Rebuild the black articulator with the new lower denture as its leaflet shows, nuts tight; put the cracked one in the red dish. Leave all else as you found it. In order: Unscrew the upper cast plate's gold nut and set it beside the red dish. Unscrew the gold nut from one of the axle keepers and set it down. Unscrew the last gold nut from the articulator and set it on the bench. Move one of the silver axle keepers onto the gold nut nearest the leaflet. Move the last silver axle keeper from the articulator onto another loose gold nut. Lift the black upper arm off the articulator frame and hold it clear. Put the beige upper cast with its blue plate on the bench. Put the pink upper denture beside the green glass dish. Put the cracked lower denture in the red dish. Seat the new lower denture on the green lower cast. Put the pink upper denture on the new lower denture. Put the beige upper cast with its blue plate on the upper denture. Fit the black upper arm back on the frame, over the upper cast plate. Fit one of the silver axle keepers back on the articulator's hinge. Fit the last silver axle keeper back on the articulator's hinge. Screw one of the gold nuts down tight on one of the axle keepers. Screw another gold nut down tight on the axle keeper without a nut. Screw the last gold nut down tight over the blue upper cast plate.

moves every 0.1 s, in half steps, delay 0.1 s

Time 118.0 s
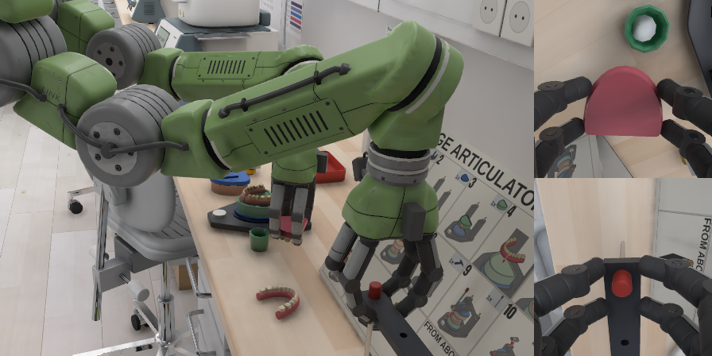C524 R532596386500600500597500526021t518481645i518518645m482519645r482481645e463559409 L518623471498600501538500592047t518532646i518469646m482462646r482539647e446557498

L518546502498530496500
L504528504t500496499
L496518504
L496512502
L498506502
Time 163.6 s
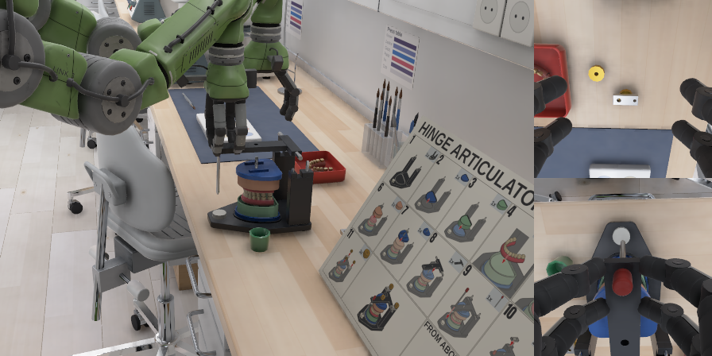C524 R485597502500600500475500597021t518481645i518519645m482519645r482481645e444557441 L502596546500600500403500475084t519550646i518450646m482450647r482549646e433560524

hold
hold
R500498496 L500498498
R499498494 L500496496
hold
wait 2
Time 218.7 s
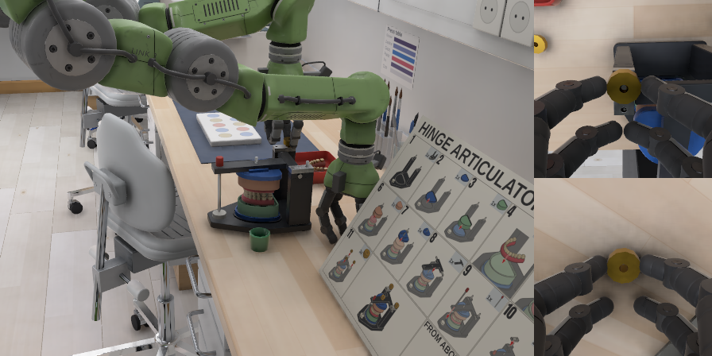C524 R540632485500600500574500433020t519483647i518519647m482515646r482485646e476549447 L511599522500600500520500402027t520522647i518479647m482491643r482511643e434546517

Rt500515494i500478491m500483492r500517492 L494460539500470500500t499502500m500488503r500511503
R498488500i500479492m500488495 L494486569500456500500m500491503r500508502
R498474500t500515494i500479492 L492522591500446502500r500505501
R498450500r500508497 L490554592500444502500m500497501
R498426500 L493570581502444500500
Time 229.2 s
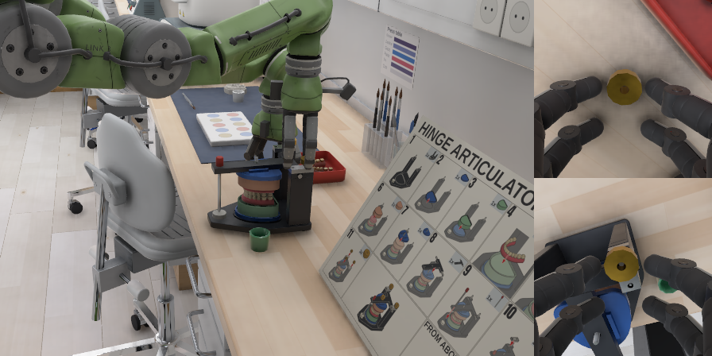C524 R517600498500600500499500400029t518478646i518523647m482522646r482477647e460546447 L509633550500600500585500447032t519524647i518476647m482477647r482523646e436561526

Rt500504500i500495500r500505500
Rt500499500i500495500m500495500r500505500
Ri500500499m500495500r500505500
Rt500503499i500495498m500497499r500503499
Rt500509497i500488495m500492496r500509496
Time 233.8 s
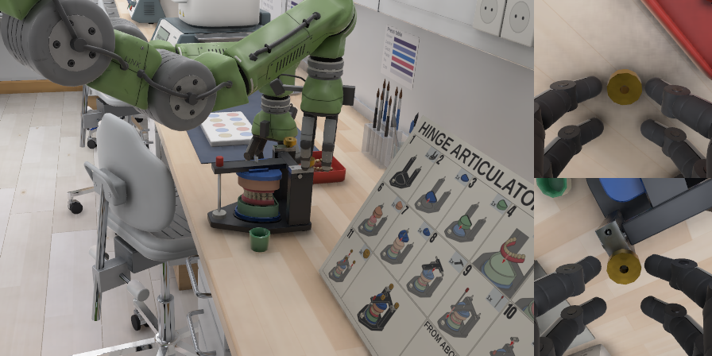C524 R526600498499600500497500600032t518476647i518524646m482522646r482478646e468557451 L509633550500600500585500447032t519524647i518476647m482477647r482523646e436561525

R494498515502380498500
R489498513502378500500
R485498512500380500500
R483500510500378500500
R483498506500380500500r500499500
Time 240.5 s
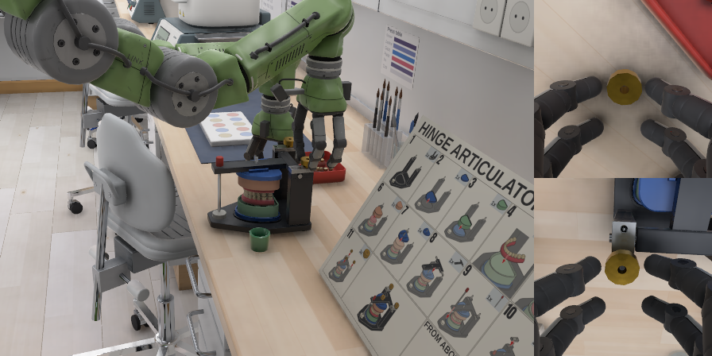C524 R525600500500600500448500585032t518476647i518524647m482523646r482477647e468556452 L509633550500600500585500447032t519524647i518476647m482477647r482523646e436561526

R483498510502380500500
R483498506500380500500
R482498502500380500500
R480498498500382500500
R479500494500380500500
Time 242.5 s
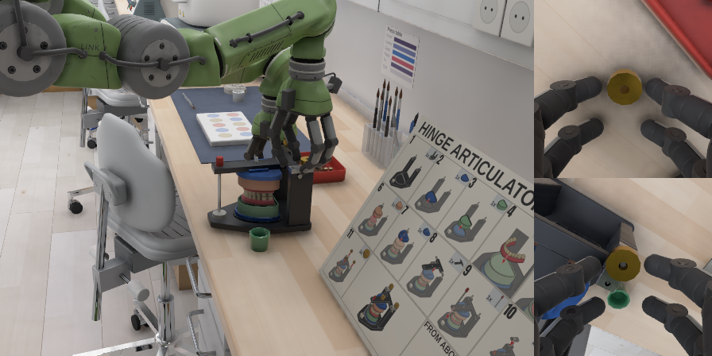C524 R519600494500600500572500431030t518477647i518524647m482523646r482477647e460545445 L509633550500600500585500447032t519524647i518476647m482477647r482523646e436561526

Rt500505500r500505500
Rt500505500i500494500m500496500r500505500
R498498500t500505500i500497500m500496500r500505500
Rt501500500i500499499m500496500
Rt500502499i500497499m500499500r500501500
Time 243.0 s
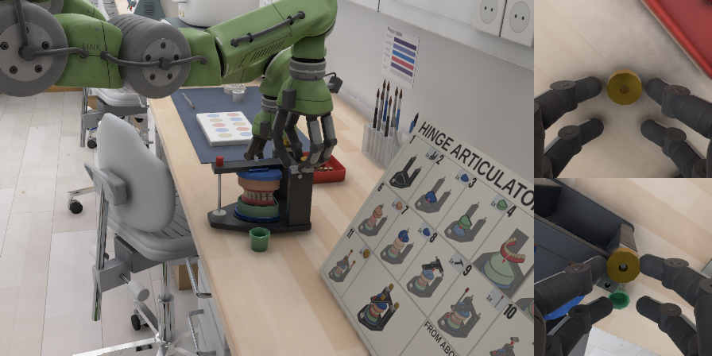C524 R519600495500600500572500431021t518482647i518520647m482517646r482485647e460545445 L509633550500600500585500447032t519524647i518476647m482477647r482523646e436561526

R498500498500508500500t500506497i500489496m500494497r500507497
R494500505500548500500t500512496i500481494m500487495r500514494
R491498511500590500500t500515494i500477491m500483493r500518492
R490498515500614498500r500512494
R494498517500618498500t500515494r500508496
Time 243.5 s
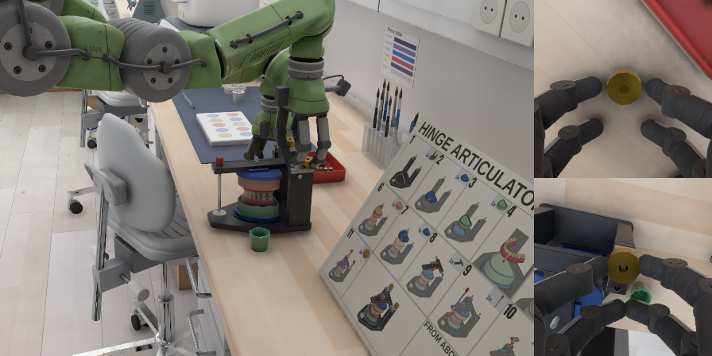C524 R517600497500600500528500404018t518483646i518518647m482507643r482495642e460548446 L509633550500600500585500447032t519524647i518476647m482477647r482523646e436561526

R498498516502620500500
R502498516502620500500
R506498515500620500500
R508498513500620500500
R511498511500620500500
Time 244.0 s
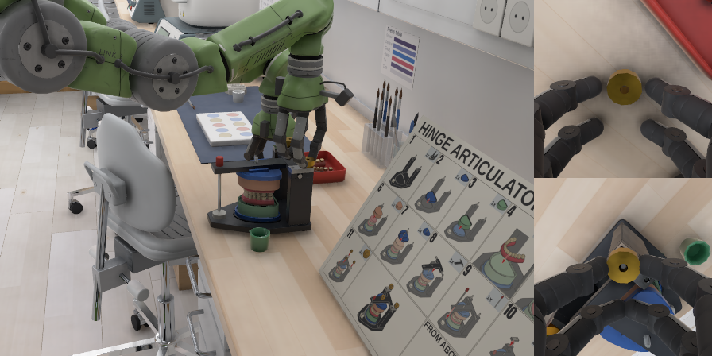C524 R519600501500600500430500429018t518483646i518518647m482507643r482495642e463551450 L509633550500600500585500447032t519524647i518476647m482477647r482523646e436561525

R513498507500620500500
R515498504500618500500
R514498500500618500500
R514498496500618498500
R513498492500620498500
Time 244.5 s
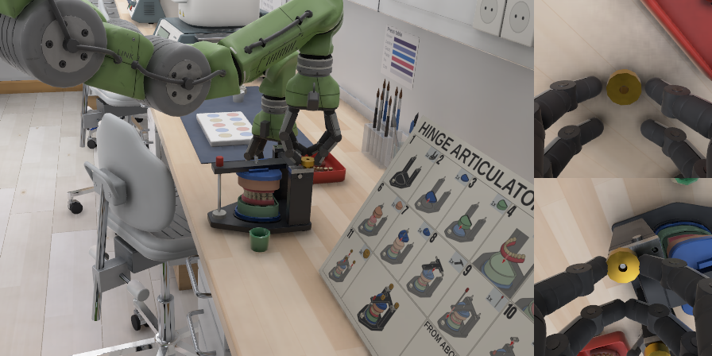C524 R523600502500600500404500527018t518483647i518518647m482507643r482495642e466554452 L509633550500600500585500447032t519524647i518476647m482477647r482523646e436561525

R513498488500620500500
R511498487500620500500
R506498485500618500500
R504498483500618500500
R500498482500620500500
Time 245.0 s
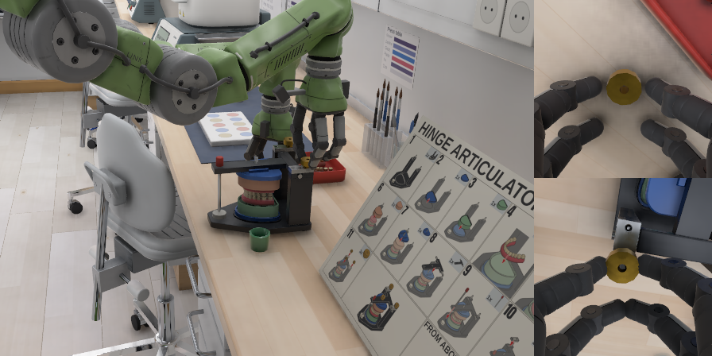C524 R526601499500600500476500597018t518483647i518517647m482507643r482495642e468557451 L509633550500600500585500447032t519524647i518476647m482477647r482523646e436561525

R498498482500612500500
R497498488500572500500
R497498494500528500500
R498498498500506500500
hold
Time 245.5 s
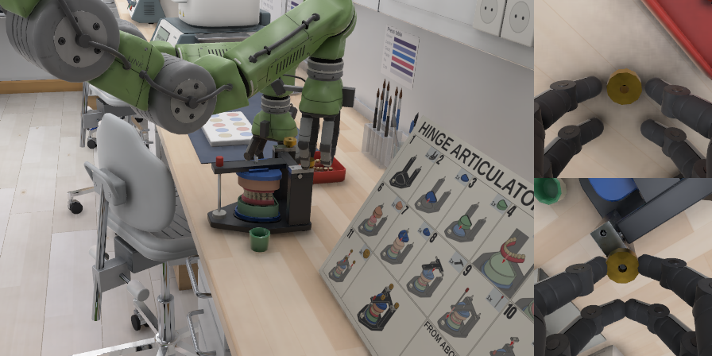C524 R526601496500600500529500596018t518483647i518517647m482507643r482495642e468559450 L509633550500600500585500447032t519524647i518476647m482477647r482523646e436561525

hold
R498498496500520500500
R495498493500544500500
R495498493500556500500
R495498493500556500500
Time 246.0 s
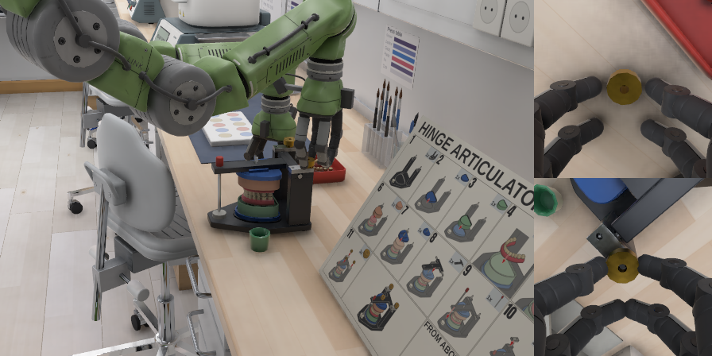C524 R526601496499600500552500586018t518483647i518517647m482507643r482495642e468560450 L509633550500600500585500447032t519524647i518476647m482477647r482523646e436561525

R493498493500554500500
R493498493500556500500
R493498493500556500500
R493498493500556500500
R493498495500556498500
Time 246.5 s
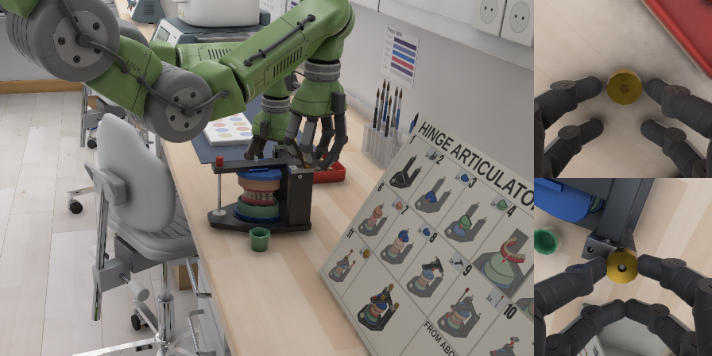C524 R524601494499600500586501551018t517483647i518517647m482507643r482495642e467562449 L509633550500600500585500447032t519524647i518476647m482477647r482523646e436561526

R493498495500552498500
R496498496500534500500
hold
hold
Rt501512495i499485494m500494497r500506497 Lt500497500i500504499m500503500r500498500
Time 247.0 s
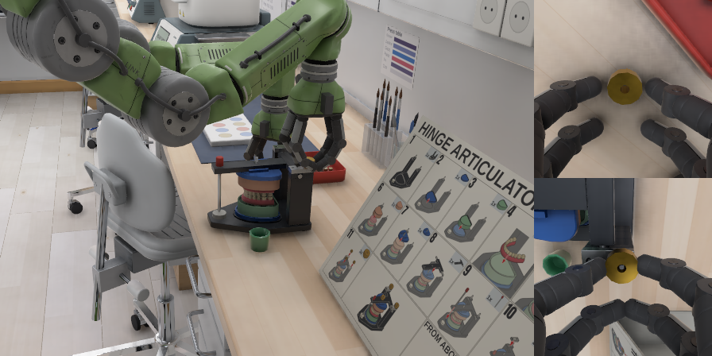C524 R523601494500600500596500529019t517482647i518517647m482507643r482495642e466563448 L509633550500600500585500447031t519523647i518477647m482477647r482523646e436561526

Rt500504498i500495498m500498499r500502499 Lt500495500i500506499m500505500r500496500
Rt500499500i500501500m500501500r500499500 Lt500495500i500506500
Rt500499500m500501500r500499500 Lt500495500i500505500m500505500r500496500
R498488498t500499500i500502500m500502500r500498500 Lt500497500i500505500m500505500r500496500
R497476492t500499500i500503500m500502500r500498500 Lt500500499i500500499r500496501
R496470468t501496500i500506500m500507501r500492501 Lt500498499i500502499m500501500r500500501
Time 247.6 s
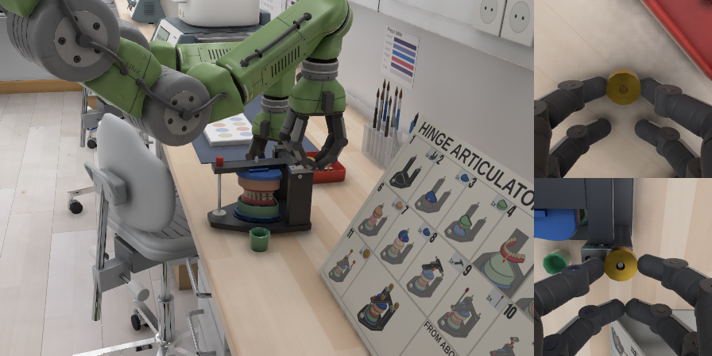C524 R523598493500600500596500529024t517479647i518519647m482510643r482493643e466562448 L509633550500600500585500447022t519519647i518481647m482484647r482517647e436561526

R497474438i500505500m500510503r500488503 L498498498t500492497i500510496m500507497r500494497
R494486408t501498499i500503500m500510503r500487503 L498488498t500487496i500517494m500514494r500487494
R493494390m500508502 L498476496500494500500t500485494i500522491m500518492r500483492
R493500384m500505501r500494501 L500464498500464500500m500512495
R495502388t501500500r500497501 L500456498500428500500t500485494
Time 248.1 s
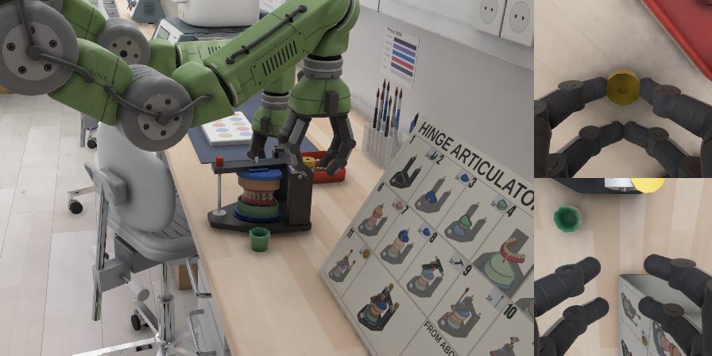C524 R523595471500600501596500529032t518476646i518524647m482521646r482479646e459561436 L509629550500600500590500456019t519517646i518483646m482495642r482507642e435560525

R496502408r500498501 L498448498500404500500
R496502434 L498444496500392500500
R498502464 L497442492500390502500
L494444487500388502500
Rm500501500e487464495 L494446479500388502500
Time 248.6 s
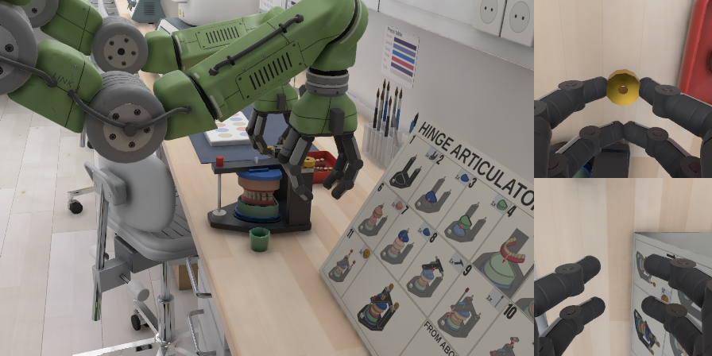C524 R522595456500600500596500529032t519476646i518524647m482523646r482477647e455561430 L508615548500600500589500545019t519517646i518482646m482495642r482507642e435560525

R498498500 L491448473500388500500
Re487464495 L488454465500388500500
L485460457500388502500
L484468451498388502500
L486472449498386500500
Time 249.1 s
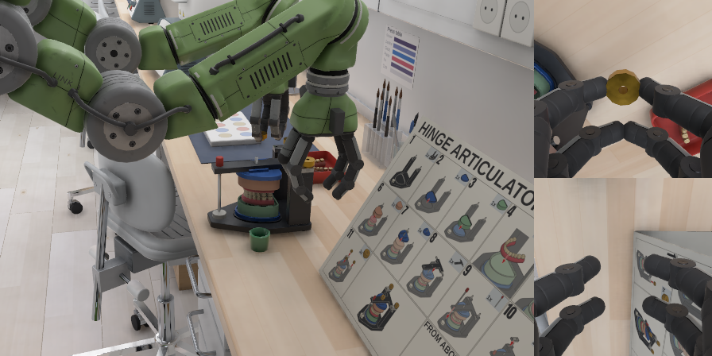C524 R522595456500600500596500529032t519476646i518524647m482523646r482477647e455561430 L506604539501600500510499600019t519517646i518482646m482495642r482507642e432560522

Re487466495 L484480447498386500500
L484484445500388502500
L482484446500388502500
L484484445498388500500
L484486445498388500500
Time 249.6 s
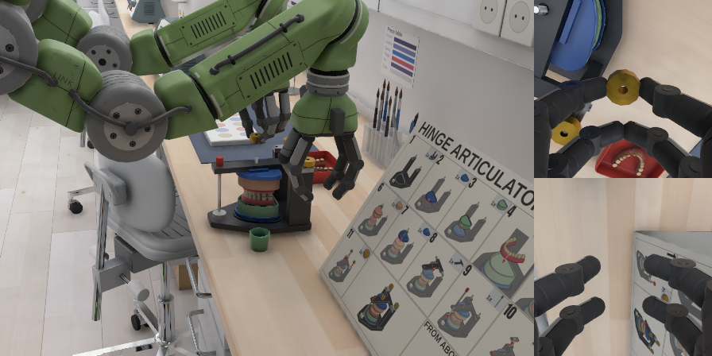C524 R522595456500600500596500529032t519476646i518524647m482523646r482477647e455561430 L502599525500600500421500561019t519517646i518482646m482495642r482507642e429564518

L482486446498388500500
L482488444500388500500
L482492446500392500500
L485500455498406500500
L488506467498426500500
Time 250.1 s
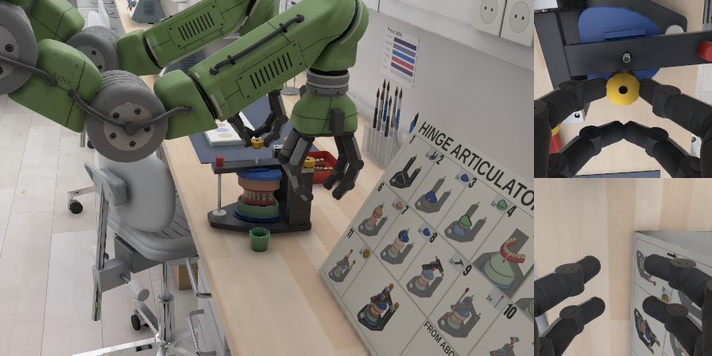C524 R522595456500600500596500529032t519476646i518524647m482523646r482477647e455561430 L498597512500600501404500472019t519517646i518482646m482495642r482507642e426563514

L494504483498456500500
L497500494
hold
hold
hold
hold
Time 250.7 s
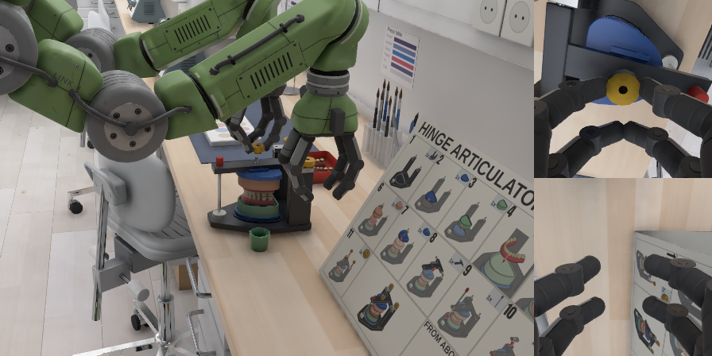C524 R522595456500600500596500529032t519476646i518524647m482523646r482477647e455561430 L497598510500600500411500454019t519517646i518482646m482495642r482507642e425563514

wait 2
L496502500
L494506499
L496508498e498500500
L498508500
L498508500
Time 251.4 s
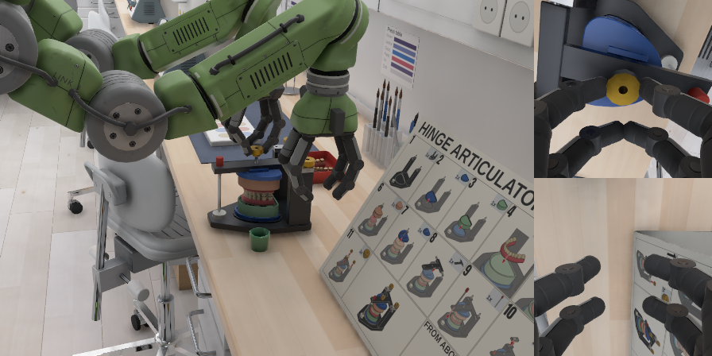C524 R522595456500600500596500529032t519476646i518524647m482523646r482477647e455560430 L497600509500600500411500454019t519517646i518482646m482495642r482507642e425564514

L498510500
L498510500
L496510498
L496506498
hold
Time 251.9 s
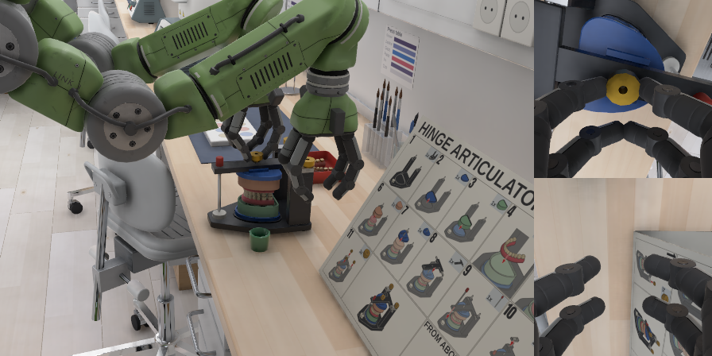C524 R522595456500600500596500529032t519476646i518524647m482523646r482477647e455560430 L497602509500600500411500454018t519517646i518482646m482495642r482507642e424566514

Le500484500
hold
hold
hold
L506500503500546500500
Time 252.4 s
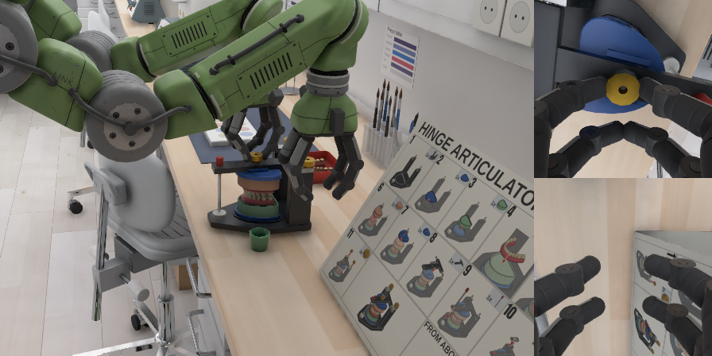C524 R522595456500600500596500529032t519476646i518524647m482523646r482477647e455560430 L497602509500600500411500454018t519517646i518482646m482495642r482507642e424565514

L513500505500594500500
L516498502500618500500
L516498498500620500500
L516500496500620498500
L513500492500620498500
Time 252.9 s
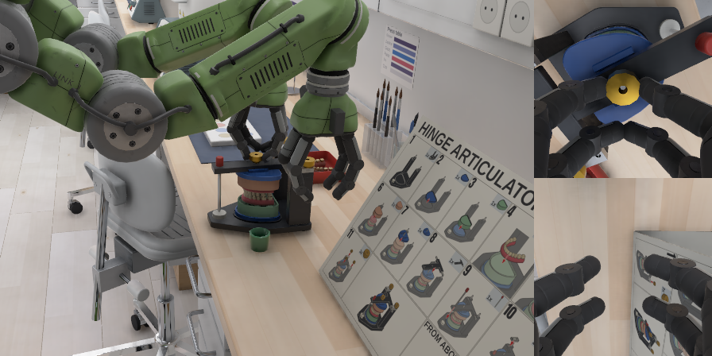C524 R522595456500600500596500529032t519476646i518524647m482523646r482477647e455560430 L501602510500600500411500546018t519517646i518482646m482495642r482507642e427560514

L509498489500620500500
L506498485500620500500
L504500483500620500500
L502500482500620498500
L498498482500620498500
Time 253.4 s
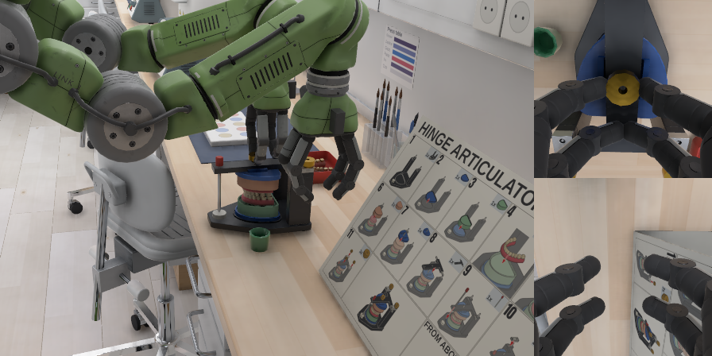C524 R522595456500600500596500529032t519476646i518524647m482523646r482477647e455560430 L503602506500600500497500600018t519517646i518482646m482495642r482507642e428556513

L494498483500620500500
L490500485500620500500
L486500487500620500500
L485500490500620500500
L483500492500620500500
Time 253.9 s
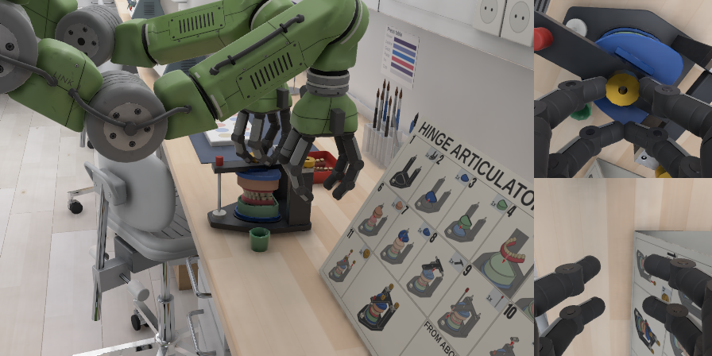C524 R522595456500600500596500529032t519476646i518524647m482523646r482477647e455560430 L501602502500600500586500551018t519517646i518482646m482495642r482507642e426552512

L481498496500620500500
L480500500498620500500
L480500502498620500500
L481500506500620500500e484494504
L483500510500620500500e486502504
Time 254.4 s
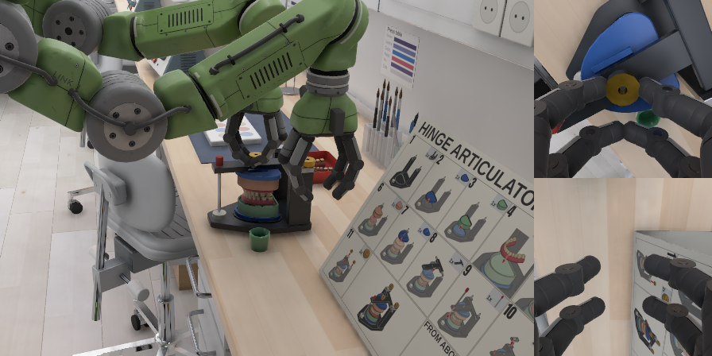C524 R522595456500600500596500529032t519476646i518524647m482523646r482477647e456560430 L497603502500600500586500449018t519517646i518482646m482495642r482507642e421549512

L485500514500620500500e488506503
L490500515500620500500e490504503
L492500517500620500500e492502503
L496500519500620500500e498500502
L498500516500614500500e500498502
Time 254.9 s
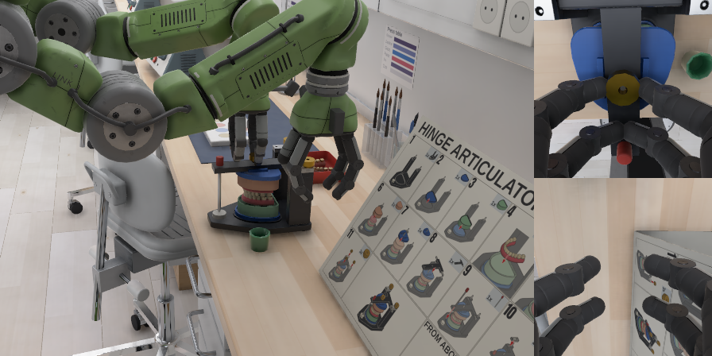C524 R522595456500600500596500529032t519476646i518524647m482523646r482477647e456561430 L495603506500600500498500400018t519517646i518482646m482495642r482507642e418550513

L499500510500574500500e502496502
L498500504500530500500
hold
hold
Lt500489496i500516494m500506497r500494497
Lt500496499i500506498m500502499r500498499
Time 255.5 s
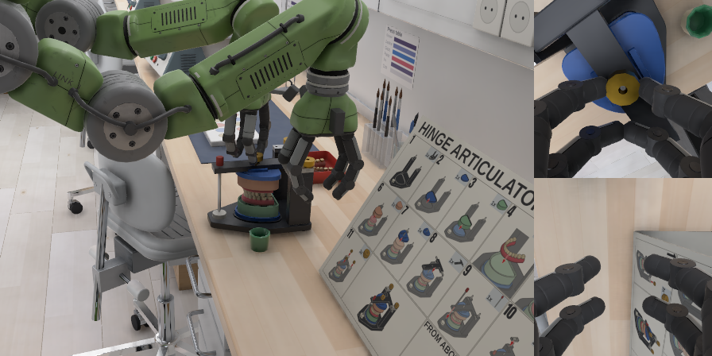C524 R522595456500600500596500529032t519476646i518524647m482523646r482477647e456560430 L495603507500600500465500406019t519517647i518482646m482495642r482507642e418549514

Lt500501500i500499500m500499500r500501500
L498500498500492500500t500501500i500499500m500499500r500501500
L497500492500452500500t500502500i500499500m500498500r500502500
L498500486500408500500t500502500i500498500m500498500r500502500
L500498484500386500500t500505500i500495500m500492501r500507501
L502498484500380500500t500505500i500494500m500488503r500510503
